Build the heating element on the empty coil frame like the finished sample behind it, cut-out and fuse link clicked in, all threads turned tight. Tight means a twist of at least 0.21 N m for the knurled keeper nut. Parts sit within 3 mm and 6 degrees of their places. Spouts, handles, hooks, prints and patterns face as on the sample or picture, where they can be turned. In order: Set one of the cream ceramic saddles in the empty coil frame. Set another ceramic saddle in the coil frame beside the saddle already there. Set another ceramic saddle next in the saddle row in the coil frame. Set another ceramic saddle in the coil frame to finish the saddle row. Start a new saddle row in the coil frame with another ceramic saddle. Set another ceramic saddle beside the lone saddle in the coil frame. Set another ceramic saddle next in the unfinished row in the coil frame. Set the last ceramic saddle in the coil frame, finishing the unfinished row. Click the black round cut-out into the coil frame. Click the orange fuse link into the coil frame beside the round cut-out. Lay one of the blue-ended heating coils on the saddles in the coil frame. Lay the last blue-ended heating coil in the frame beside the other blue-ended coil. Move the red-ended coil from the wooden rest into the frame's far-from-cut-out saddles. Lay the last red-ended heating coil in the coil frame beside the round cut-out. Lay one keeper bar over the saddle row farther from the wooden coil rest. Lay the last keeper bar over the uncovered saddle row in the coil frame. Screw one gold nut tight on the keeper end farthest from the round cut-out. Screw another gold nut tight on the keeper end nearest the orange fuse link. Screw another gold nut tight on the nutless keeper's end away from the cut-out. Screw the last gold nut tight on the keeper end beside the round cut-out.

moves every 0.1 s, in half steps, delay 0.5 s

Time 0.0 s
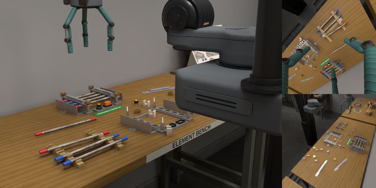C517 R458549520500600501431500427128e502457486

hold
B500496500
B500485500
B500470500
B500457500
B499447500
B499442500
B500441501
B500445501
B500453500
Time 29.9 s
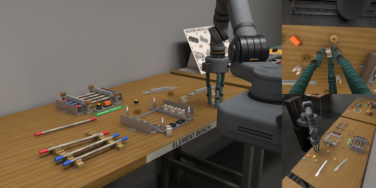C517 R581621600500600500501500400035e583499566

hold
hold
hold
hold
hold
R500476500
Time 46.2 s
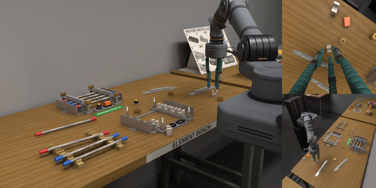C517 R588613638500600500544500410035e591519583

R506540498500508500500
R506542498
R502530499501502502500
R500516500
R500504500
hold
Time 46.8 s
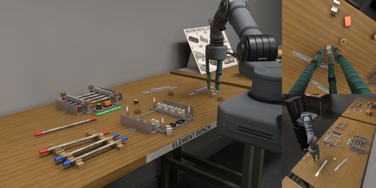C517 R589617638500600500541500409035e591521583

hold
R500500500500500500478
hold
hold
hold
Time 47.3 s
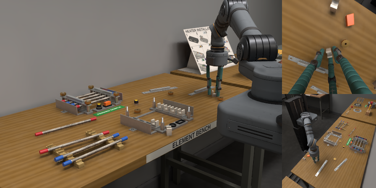C517 R589621638500600500540500408035e591522584

hold
hold
hold
hold
R500476500
R498450501
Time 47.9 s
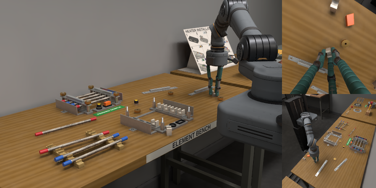C517 R589621638500600500540500408023e591522584

R497422495500502500500
R488410487
R467428463498506499500
R446460438498512499500
R429484422498516499500
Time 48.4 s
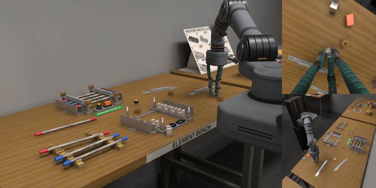C517 R589618638500600501540501408022e591520583

R420494412498518501500
R419500408498518501500
R421500407498518501500
R420500410498518501500
R420500410498518501500
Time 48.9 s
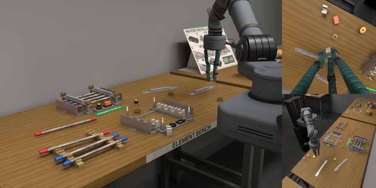C517 R580601628500600501534501406022e585504572

R419500408498518501500e445476440
R420500410498518501500
R420500410498518499500
R420500410498516499500
R420500410498516501500
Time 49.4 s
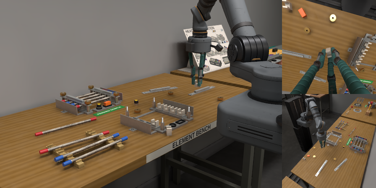C517 R558601604499600501517501402022e571492555

R420500410499518502500
R420500410501518502500
R420500410500518500500
R420500410498518501500
R423502413498518501500
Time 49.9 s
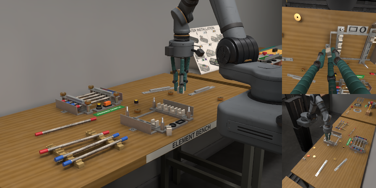C517 R536601579500600501501501400022e557487539

R435516426498514501500
R450532443499512502500
R471552468
R491562490
R501550502500500500500
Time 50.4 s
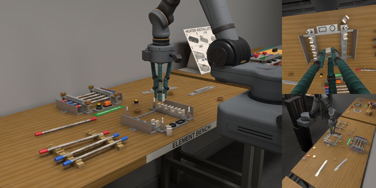C517 R514601554499600501484501401022e544486523

R503532503
R502514499
R500504500
hold
hold
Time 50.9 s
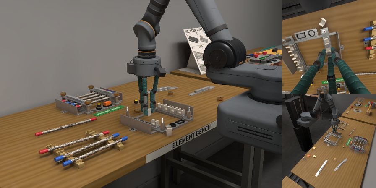C517 R505613544499600500477500403022e532491524

hold
hold
R500504500500504500500
R501508502500508500500
R500510500
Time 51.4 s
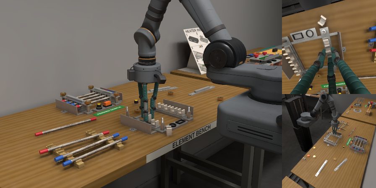C517 R505616544499600501477500403022e531492524

R500508500
R500508500
R500508500
R500508500
R500506500
hold
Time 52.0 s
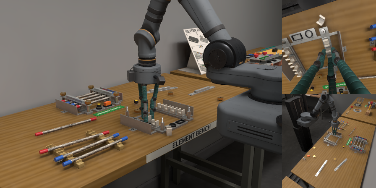C517 R505617544499600501473500404022e530493525

hold
R500500500
hold
R500500500500500500513
hold
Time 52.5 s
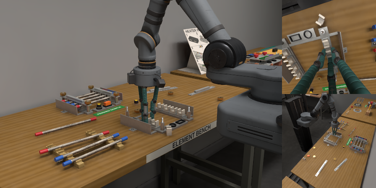C517 R505619544499600501473500404022e529494526

hold
hold
hold
hold
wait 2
R500476500
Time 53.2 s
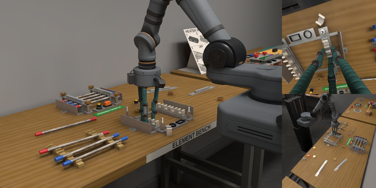C517 R505619544499600501473500404036e529494526

R502450501
R515430508
R530426519
R558448540
R584478558499498498500
R599496569499496498500
R604500572498496499500
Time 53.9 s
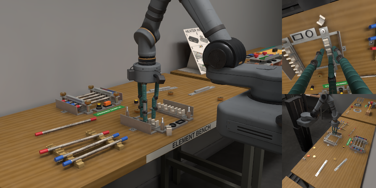C517 R505612545499600501474501404035e535489522

R604500572500496500500
R604500570
R602500570499498498500
R602500570499496498500
R602500570
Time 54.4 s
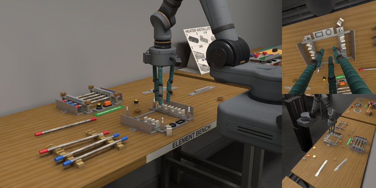C517 R525603558499600501476501403035e553485529

R602500570500498500500
R602500570499496498500
R602500570501496498500
R602500570502496499500
R602500570
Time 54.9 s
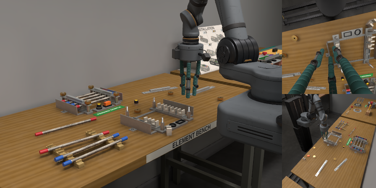C517 R553603577499600500479500402035e570486541

R604500572502498499500
R602500572501496498500
R602500570
R600502571502498499500
R597504567502496499500
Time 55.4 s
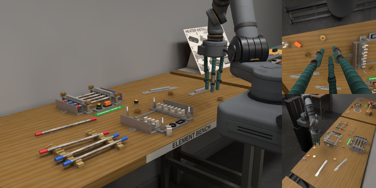C517 R581603596499600500482499402035e587490554

R586510560
R556528541
R528546521
R508544508
R501532502
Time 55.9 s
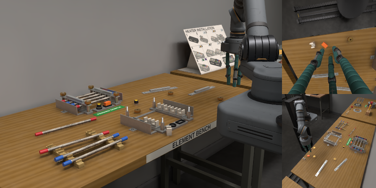C517 R610603616499600499485499401035e605500567

R498516501
hold
hold
hold
hold
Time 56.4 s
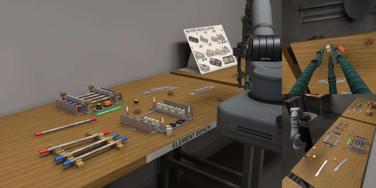C517 R621612623500600500486499401035e611508574

R502520499500496500500
R504538499
R504542499500498500500
R502530499
R500516500
R500504500
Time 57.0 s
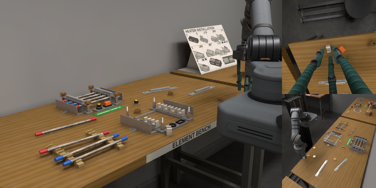C517 R621613623500600500486500401035e611508575

hold
hold
R500500500500500500478
hold
hold
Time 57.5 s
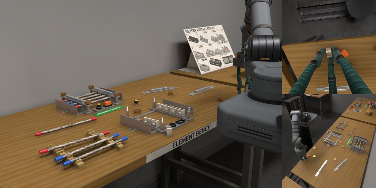C517 R621621623500600500488500401035e611512577

hold
hold
hold
hold
hold
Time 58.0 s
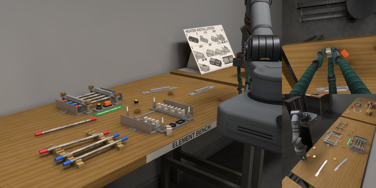C517 R621621623500600500488500401023e611512577

R500476500
R500448500
R495420495
R483408490
R456428475
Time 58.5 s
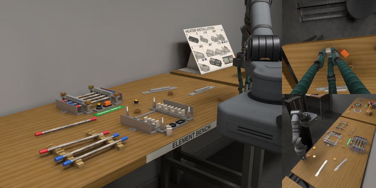C517 R621621623500600500488500401022e611512577

R427462458498502501500
R404486445
R394496437498502501500
R394500435498504501500
R394500437
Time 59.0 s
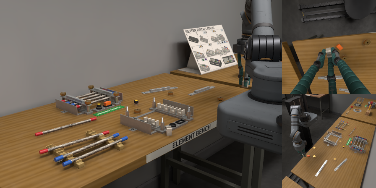C517 R617602620500600501488501401022e608501569

R394500437498502501500
R396500437498502501500
R396500435498504501500
R394500435
R394500437498502501500
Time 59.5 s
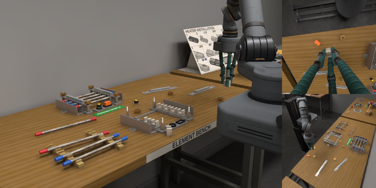C517 R589601604500600501485501401022e590491557

R395500439501502502500
R397500439501504502500
R396498437
R394500437498502501500
R394500437498502501500
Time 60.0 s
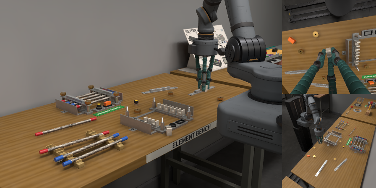C517 R560601587500600500482500402022e573487545

R394500437
R394500437501504502500
R394500437
R397502441501502502500
R412514449501502502500
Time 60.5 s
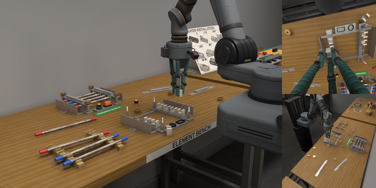C517 R531601570500600500479500402022e556486535

R431532458
R460550475
R486562493499500502500
R501552502
R505534503
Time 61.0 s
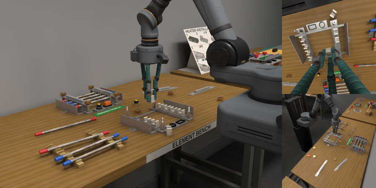C517 R503602554500600501477501403022e538489526

R502514501
hold
R502500499
hold
R500500500
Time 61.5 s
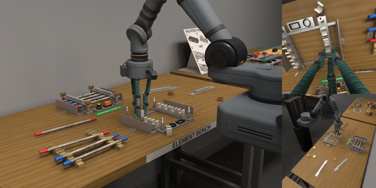C517 R498615551499600500476500403022e529495529

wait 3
R500504500500502500500
R500508500500504500500
R500510500
R500508500
R500508500
R500508500
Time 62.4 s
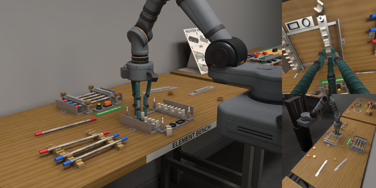C517 R498616551499600500476500403022e529496529

R500508500
R500508500
hold
hold
hold
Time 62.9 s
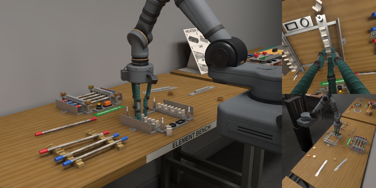C517 R498618551499600500475500403022e527497530

R500500500501500498513
hold
R500500500500500500500
hold
hold
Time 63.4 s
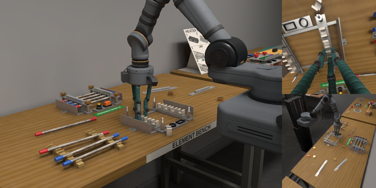C517 R498619551499600500475500403022e527497530

hold
hold
hold
R500474500
R501450498500502500500
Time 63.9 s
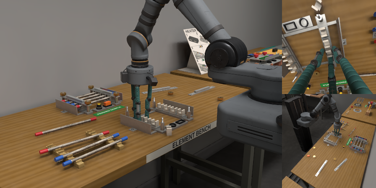C517 R498619551499600501475500403035e527497530

R516436483500514500500
R534436466500530500500e545456451
R559458443499550498500e548456440
R579484423498566499500e549464437
R585500415498574499500
R578504421499570496500
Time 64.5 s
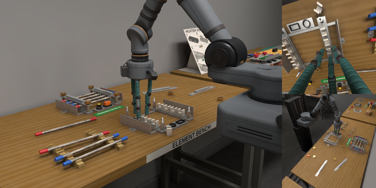C517 R500610549499600501471501404035e532492526

R550510447499546496500e508492452
R524518475498522499500e481504466
R513522486498510499500e477510483
R511522489499508496500e482510494
R509524495501506498500e483512505
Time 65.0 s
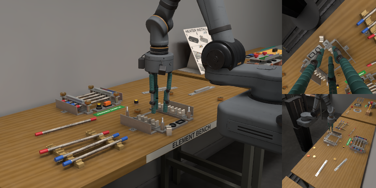C517 R519605530499600501423500436035e546483509

R504526499e480512511
R499520498
hold
hold
hold
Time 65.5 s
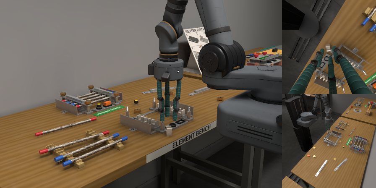C517 R523611526500600500415500447035e541485505

hold
R502520501500504500493
R504538501500510500500
R502538499e477526523
R502528499e485522512
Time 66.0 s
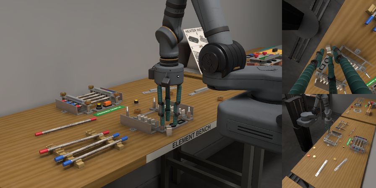C517 R523613526500600500415500447035e539486506

R501516498500500500500e491512506
hold
hold
hold
R500500500500500500485
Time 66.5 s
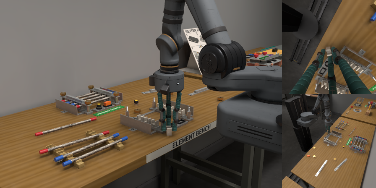C517 R524621526500600500413500451028e535490511

R500500500
hold
hold
hold
hold
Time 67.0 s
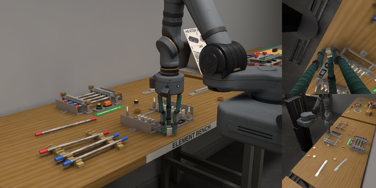C517 R524621526500600500413500451028e534491512

hold
hold
R500478500
R498454501e529476455
R495430505500496500500e540470433
